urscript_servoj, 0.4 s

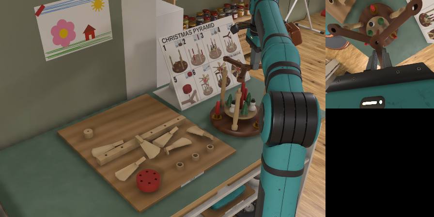R joints 64 7 79 0 94 75, 348 -600 233, 0 0 -100, 64 -77 0, 15. Camera -6 620 848, 43 -72 -55, -86 -52 0
servoj([1.1253, 0.1255, 1.3717, 0.0013, 1.6453, 1.3173])
rq_move(221)

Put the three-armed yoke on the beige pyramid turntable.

servoj([1.1247, 0.1208, 1.3998, 0.0018, 1.6208, 1.3180])
rq_move(255)
